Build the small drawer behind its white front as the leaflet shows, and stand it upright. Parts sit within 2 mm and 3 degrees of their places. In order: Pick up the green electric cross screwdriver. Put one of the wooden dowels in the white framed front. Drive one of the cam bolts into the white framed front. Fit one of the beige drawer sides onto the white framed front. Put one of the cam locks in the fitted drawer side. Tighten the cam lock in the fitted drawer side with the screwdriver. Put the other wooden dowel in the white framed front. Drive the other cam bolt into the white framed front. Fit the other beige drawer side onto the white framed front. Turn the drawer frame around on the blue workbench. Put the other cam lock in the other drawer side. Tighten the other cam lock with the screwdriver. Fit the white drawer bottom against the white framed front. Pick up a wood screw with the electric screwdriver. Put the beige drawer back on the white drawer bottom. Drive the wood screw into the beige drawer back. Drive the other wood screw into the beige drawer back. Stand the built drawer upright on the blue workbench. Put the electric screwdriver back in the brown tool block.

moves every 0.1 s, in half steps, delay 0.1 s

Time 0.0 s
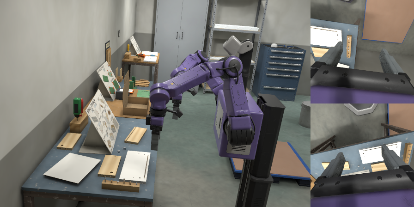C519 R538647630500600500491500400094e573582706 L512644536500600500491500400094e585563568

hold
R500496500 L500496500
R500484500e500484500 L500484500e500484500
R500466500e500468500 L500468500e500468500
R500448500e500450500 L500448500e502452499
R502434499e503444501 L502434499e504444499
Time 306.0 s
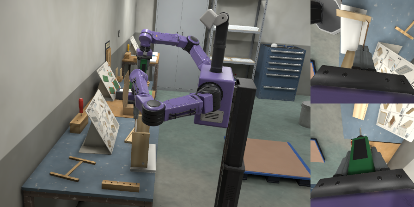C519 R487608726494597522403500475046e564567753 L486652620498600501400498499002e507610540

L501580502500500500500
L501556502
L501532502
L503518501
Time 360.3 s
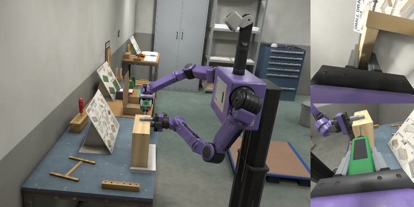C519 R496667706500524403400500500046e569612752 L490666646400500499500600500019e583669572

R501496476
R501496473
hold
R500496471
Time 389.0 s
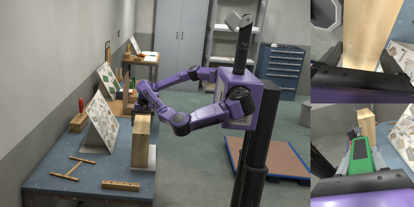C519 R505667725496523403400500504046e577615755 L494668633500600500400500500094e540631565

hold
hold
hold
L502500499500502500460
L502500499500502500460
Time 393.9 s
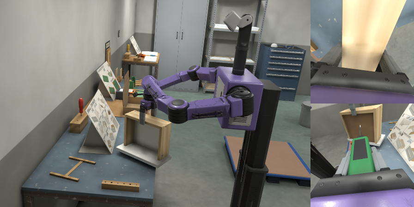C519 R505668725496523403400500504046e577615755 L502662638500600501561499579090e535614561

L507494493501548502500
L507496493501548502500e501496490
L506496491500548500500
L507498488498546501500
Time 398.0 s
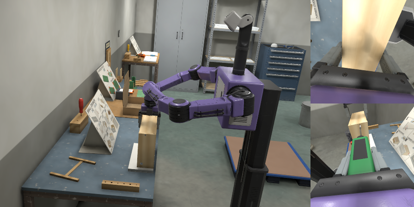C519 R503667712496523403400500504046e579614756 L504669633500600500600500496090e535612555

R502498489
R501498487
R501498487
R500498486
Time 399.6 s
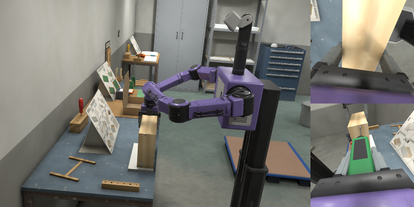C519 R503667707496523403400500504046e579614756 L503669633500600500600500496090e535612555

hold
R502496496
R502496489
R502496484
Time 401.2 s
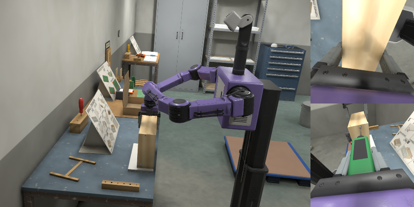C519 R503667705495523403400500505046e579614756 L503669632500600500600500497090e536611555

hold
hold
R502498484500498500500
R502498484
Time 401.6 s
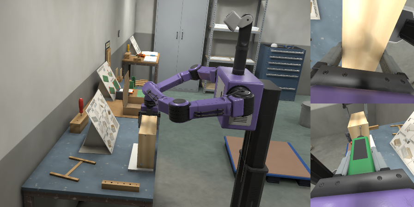C519 R503667705495523403400500505046e580614756 L503669632500600500600500497090e536611555

hold
hold
hold
hold
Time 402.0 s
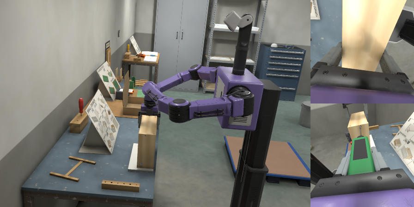C519 R503667705496523403400499504046e579614756 L503669632500600500600500497090e536611555

hold
hold
hold
hold
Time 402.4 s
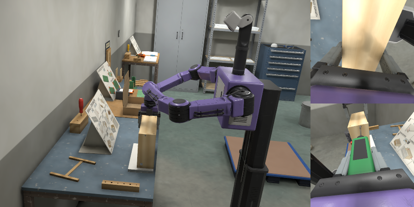C519 R503667705496523403400499504046e579614756 L503669632500600500600500497090e536611555

hold
hold
hold
hold
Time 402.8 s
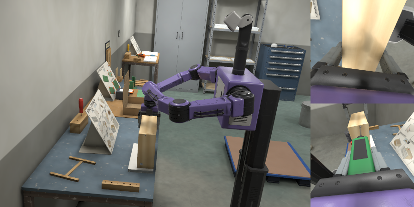C519 R503667704496523403400499504046e579614756 L503669632500600500600500497090e536611555

hold
hold
hold
hold
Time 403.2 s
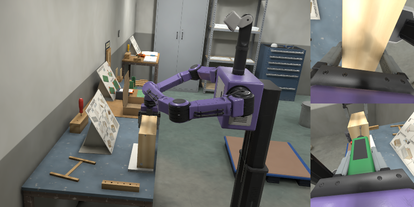C519 R503667704496523403400499504046e579614756 L503669632500600500600500497090e536611555

hold
hold
hold
hold
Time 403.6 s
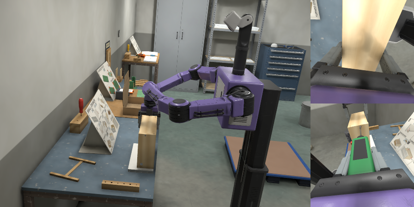C519 R503667704496523403400499504046e579614756 L503669632500600500600500497090e536611555

hold
hold
hold
hold
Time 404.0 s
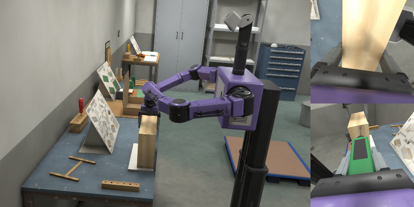C519 R503667704496523403400499504046e579614756 L503669632500600500600500497090e536611555

hold
hold
hold
hold
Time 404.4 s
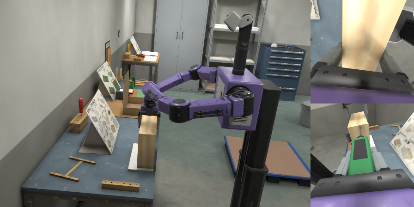C519 R503667704496523403400499504046e579614756 L503669632500600500600500497090e536611555

hold
hold
hold
R503498486
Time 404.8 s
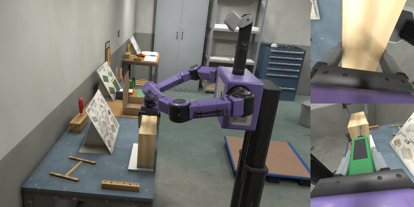C519 R503667704496523403400499504046e579614756 L503669632500600500600499497090e536611555

R503498479
R504498476
R502498475
R502498475
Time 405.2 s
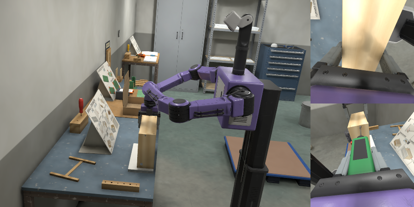C519 R503667704495523403400499505046e580613756 L503669632501600499600499497090e536611555

R501498473
hold
R502498475
R502498475
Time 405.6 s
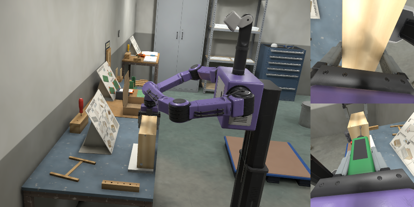C519 R503667704495523403400499505046e580613756 L503669632500600499600500497090e536611555

R501498473
hold
R501498473
hold
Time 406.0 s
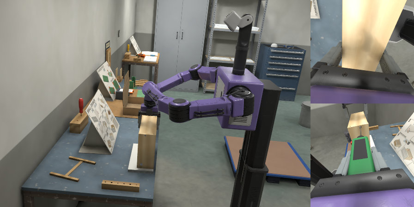C519 R503667703495523403400499505046e580614756 L503669632500600499600499497090e536611555

R503498472
hold
hold
hold
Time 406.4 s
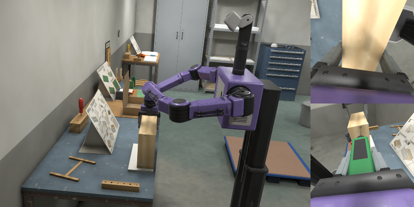C519 R503667703495523403400499505046e580613756 L503669632501600499600499497090e536611555

R503498472
hold
R503498472
hold
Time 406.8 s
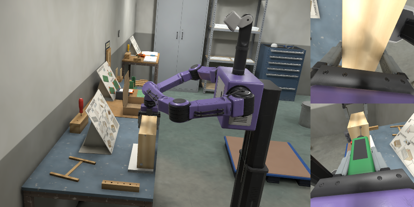C519 R503667702495523403400498505046e580613756 L503669631501600499600499497090e536611555

hold
R503498472
hold
R503498472
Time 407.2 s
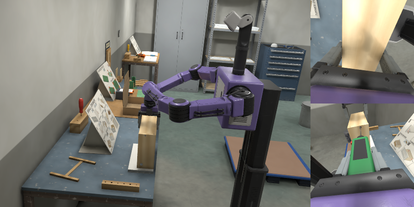C519 R503667702495523403400498505046e580613756 L503669631501600499600499497090e536611555

hold
hold
hold
hold
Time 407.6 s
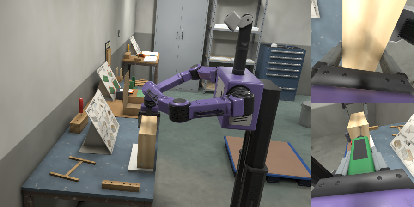C519 R503667702495523403400498505046e580613756 L503669631501600499600499497090e536611555

hold
R502498475
R501498473
R502498470
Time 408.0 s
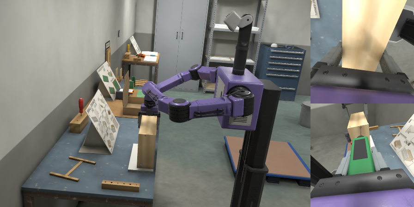C519 R503667701495523403400498505046e580613756 L503669631501600499600499497090e536611555

hold
R504498469
R504498469
R502498467
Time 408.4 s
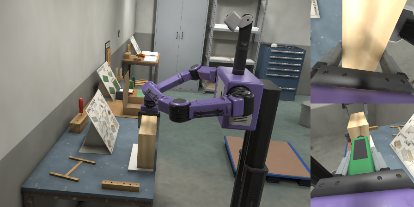C519 R503667701495523403400498505046e580613756 L503669631501600499600499498090e536611555

hold
hold
hold
hold
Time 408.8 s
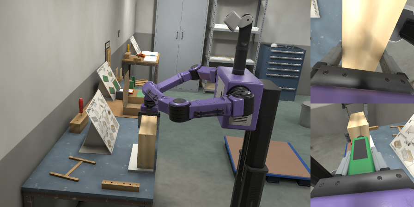C519 R503667701494523403400498505046e580613756 L503669631501600498600499498090e536611555

hold
hold
hold
hold
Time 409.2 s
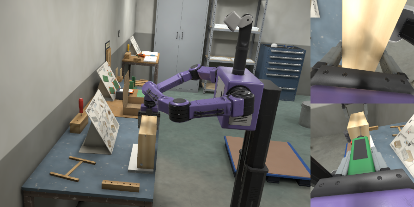C519 R503667700495523403400498505046e580613756 L503669631501600498600499498090e536611555

hold
R504498469
hold
R504498466
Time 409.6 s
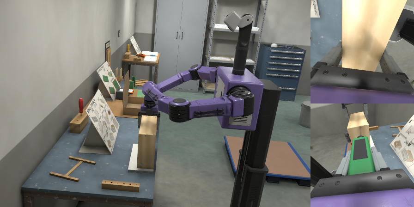C519 R503667700495523403400498505046e580613756 L503669631501600498600499498090e535611555

hold
R504498466
hold
hold
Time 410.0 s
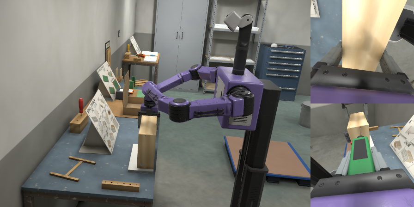C519 R503667700494523403400497505046e580613756 L503669631501600498600499498090e535611555

R505498478
R505498489
R504498507
R506498527
R505498547
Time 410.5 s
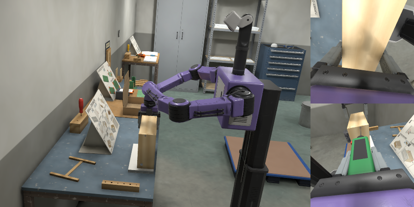C519 R503667700495523403400498505046e580613756 L503669632501600498600499498090e535611555

R505498562
R504498550
R504498528
hold
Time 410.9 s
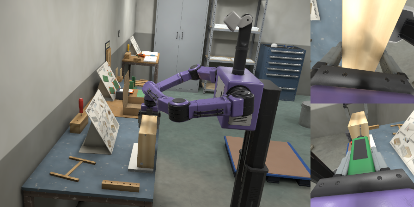C519 R503667709496523403400500504046e579614756 L503669633501600499600499496090e535611556

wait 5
R503496498
hold
hold
hold
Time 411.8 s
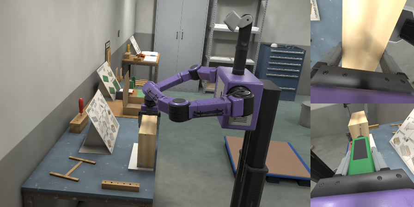C519 R504667710496523403400500504046e579614756 L503669633501600499600499496090e535611556

R503468519509504499500
R503440537517506496500 L504494499502500503500
R502416547527508494500 L513490498504500517500
R503412541533508492500 L527488497504500531500
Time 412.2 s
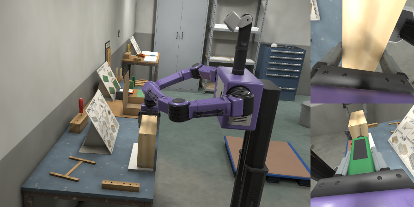C519 R504662713494528404400501506046e582611757 L503669633500600499600500497090e535611556

R503418527535508491500 L534488494505500544500
R503426515536510493500 L539490494504502550500
R500432507535510491500 L540498495504504550500
R501436504536510493500 L539504498504504550500
